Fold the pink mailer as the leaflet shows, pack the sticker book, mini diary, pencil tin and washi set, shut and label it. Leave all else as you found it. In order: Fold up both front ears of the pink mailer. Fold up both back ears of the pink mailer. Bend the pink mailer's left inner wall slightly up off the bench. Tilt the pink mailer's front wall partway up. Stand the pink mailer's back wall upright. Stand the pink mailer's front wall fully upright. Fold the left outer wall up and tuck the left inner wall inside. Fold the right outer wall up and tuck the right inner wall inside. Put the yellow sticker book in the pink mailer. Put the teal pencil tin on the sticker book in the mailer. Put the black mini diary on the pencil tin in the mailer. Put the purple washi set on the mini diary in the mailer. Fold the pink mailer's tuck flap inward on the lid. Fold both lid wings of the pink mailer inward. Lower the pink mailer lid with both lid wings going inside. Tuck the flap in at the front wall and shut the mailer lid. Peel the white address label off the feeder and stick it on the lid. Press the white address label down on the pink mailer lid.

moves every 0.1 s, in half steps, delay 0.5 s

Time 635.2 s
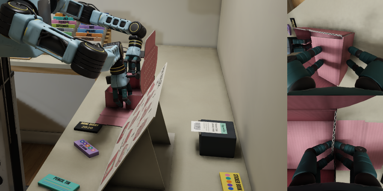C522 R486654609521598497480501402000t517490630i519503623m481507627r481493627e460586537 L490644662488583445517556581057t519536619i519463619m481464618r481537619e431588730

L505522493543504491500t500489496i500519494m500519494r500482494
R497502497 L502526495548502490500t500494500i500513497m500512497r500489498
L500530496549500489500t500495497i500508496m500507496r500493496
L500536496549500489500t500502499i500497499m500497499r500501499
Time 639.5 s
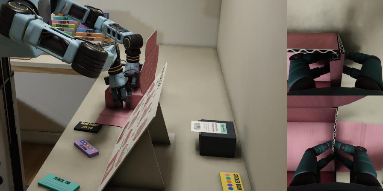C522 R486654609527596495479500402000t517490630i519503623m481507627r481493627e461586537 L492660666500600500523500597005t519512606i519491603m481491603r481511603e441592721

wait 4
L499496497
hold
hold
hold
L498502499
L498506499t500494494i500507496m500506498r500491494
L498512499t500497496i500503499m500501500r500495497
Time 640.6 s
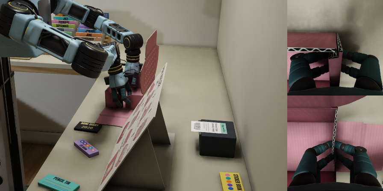C522 R486654609527596494479500402000t517490630i519503623m481507627r481493627e461586537 L492660666500600500523500597003t519510606i519490605m481490605r481510605e440592721

L498514499t500498498i500501501m500499502r500497499
L498518499t500499499i500500502m500497503r500499500
L498522499t500499499i500499502m500497503r500500501
L496524498t500501500i500499502r500501501
L496522498t500501501i500499501m500498501r500501501
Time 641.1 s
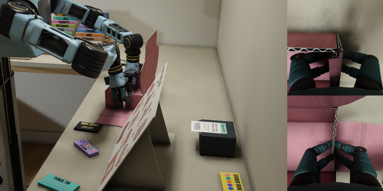C522 R486654609527596494479500402000t517490630i519503623m481507627r481493627e461586537 L492661666500600500523500597003t519510606i519490605m481490605r481510606e440592721

Lt500502502i500499500m500499500r500501501
L496520498m500498500r500501501
L496510498
L496502498t500499501i500500501m500500501r500499501
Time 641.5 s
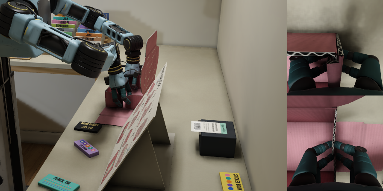C522 R486654609527596494479500402000t517490630i519503623m481507627r481493627e461586537 L492662666500600500523500597006t519511605i519488607m481487607r481511606e440592720

L498500499m500500501
L498500499r500499500
Li500501500r500499500
Lt500499500i500502500m500501500
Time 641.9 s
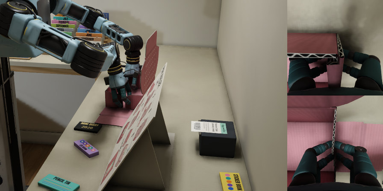C522 R486654609527596494479500402000t517490630i519503623m481507627r481493627e460586537 L492662666500600499523500597008t519512607i519488607m481487607r481512607e440592720

hold
hold
R497502512 L494502513
R497502527499498502500 L492502529500498500500
R496502549499496502500 L489502550500496500500
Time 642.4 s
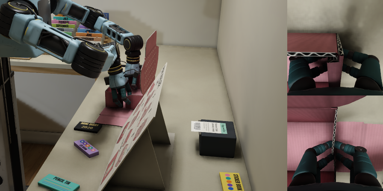C522 R486654609527596494479500402000t517490630i519503623m481507627r481493627e460586537 L492662666500600500523500597007t519512608i519488608m481487608r481512608e440592720

R497502562500494500500 L487502564500494500500r500499500
R498502565498494499500 L488502567
R497502556 L490502559502496501500
R497502536500496500500 L492502538
Li500502499
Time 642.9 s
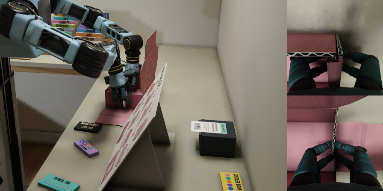C522 R486654612527596495480500402000t517490630i519503623m481507627r481493627e461587541 L492662669500600500522500598007t519511608i519488608m481487608r481511608e438591723

hold
hold
L497502501500500500500
hold
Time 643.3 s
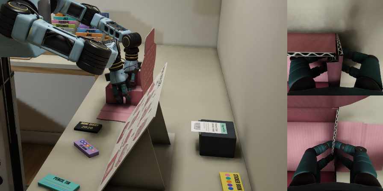C522 R485654621527596494482499402000t517490630i519503623m481507627r481493627e463587549 L490662678500600500520500598007t519511608i519488608m481487608r481511608e434589727

Rt500507497i500494497m500493497r500506497 L497504501t500497498i500506496m500504498r500495497
R500500500t499500500i500501500m500501500r500501500 L497506501t500493495i500511492m500509494r500490493
R496486498t500498500i500502500m500502500r500498500 L497508501t500490492i500515487m500514490r500486488
R492462494t500496500i500504501m500504500r500496500
R486428487t501487500i500513504m500512502r500487502 Li500514488m500512491
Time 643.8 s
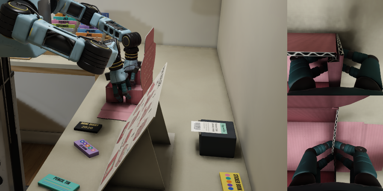C522 R485654622527596495483500401000t517490630i519503623m481507627r481493627e463588550 L490662679500600500519500598007t519511608i519488608m481487608r481511608e434589728

R478394480499500502500t501474500i500534506m500528503r500472503 Lt500492494r500488490
R471386457496502509500t501466501i500543507m500538504r500462504
R463396420492504518500t501462501i500547505m500543503r500457503
R458424386489506530500t501469500i500531502m500532501r500468501
R456450361486506537500i500522499m500523499r500477499
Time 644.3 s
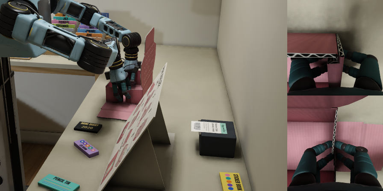C522 R485650622527596495483500401004t517487630i519507624m481510627r481490627e463586548 L490662679500600500519500598003t519509607i519490607m481490607r481509607e433589728

R457476348488506538500t500491499
R459500344487506534500
R459526344491504526500
R462548348m500501500r500499500
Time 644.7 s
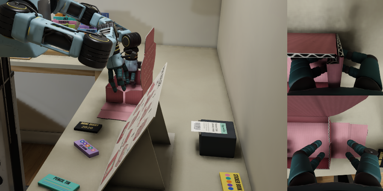C522 R480634614522597493482497402086t518448632i519550633m481549633r481451633e463579539 L490662679500600500519500598003t519509607i519490607m481490607r481509607e434589728

R468572364496502509500
R474592390
R482600427497500503500
R489592465
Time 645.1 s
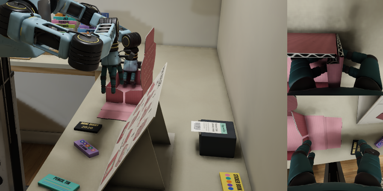C522 R473630590503599487481488403112t519434631i519565631m481565631r481435631e455577519 L490662679500600500519500598003t519509607i519490607m481490607r481509607e433589728

R496576489
R497558501
R498536504 Lm500511492
R500516504
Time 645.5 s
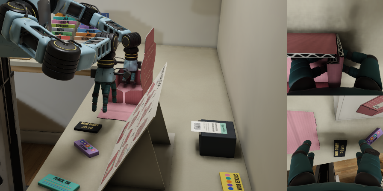C522 R468642569497599486480485403112t518434631i519565631m481566631r481434631e441578506 L490662679500600500519500598003t519509607i519490607m481490607r481509607e433589728

R501504512
R504504526
R505506528
hold
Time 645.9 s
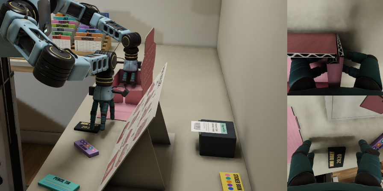C522 R467654566497599484481484403112t518434631i519565631m481566631r481434631e441582506 L490662679500600500519500598003t519509607i519490607m481490607r481509607e433589728

R500500509r500496499
R498484504t500497499r500493498
R499466506t500496499r500491497
R501448513t500495498r500490496
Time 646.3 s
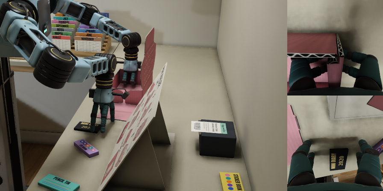C522 R468655568497599486481485403112t518434631i519565631m481566631r481436632e442583508 L490662679500600500519500598003t519509607i519490607m481490607r481509607e433589728

R503440523r500490496
R505440533t500495498r500489496
R506448540t500494498r500487495
R508460543503500499500t500493497r500486494
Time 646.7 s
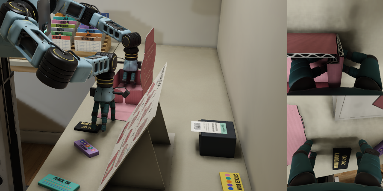C522 R468654569497599485481485403112t518436632i519565631m481566631r481439633e443583508 L490662679500600500519500598003t519509607i519490607m481490607r481509607e433589728

R503476523r500484493
R497492488500500500500t500499499r500481492
R491512457t500502501r500478491
R487532440t500503501r500480491
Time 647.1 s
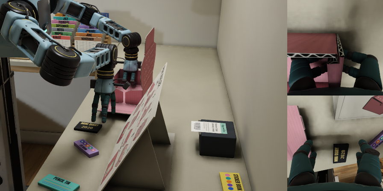C522 R469645572497599484481484403112t518437632i519565631m481566631r481440633e446581510 L490662679500600500519500598003t519509607i519490607m481490607r481509607e433589728

R487554444t500502501
R492572464
R495570487r500496497
R501546512r500500499
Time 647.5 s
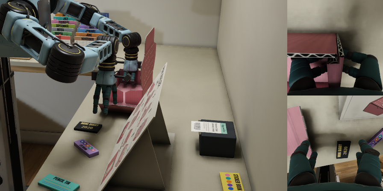C522 R469641574497599485481485403112t518431630i519565631m481566631r481437632e445580509 L490662680500600500519500598003t519509607i519490607m481490607r481509607e433589728

R503522523r500501500e520508520
R504506526r500501500 Li500514487m500510493r500487489
R503488523r500498499
R502466525r500495498
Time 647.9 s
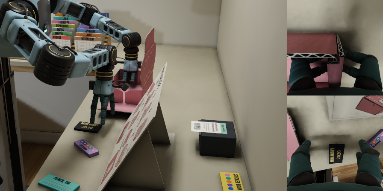C522 R468650566497599485481484403112t518433631i519565631m481566631r481423626e440582506 L490662680500600500519500598003t519509607i519490607m481490607r481509607e433589728

R504448530
R506440540
R509446545505500498500r500487496
R509456550514500497500t500493498r500484494
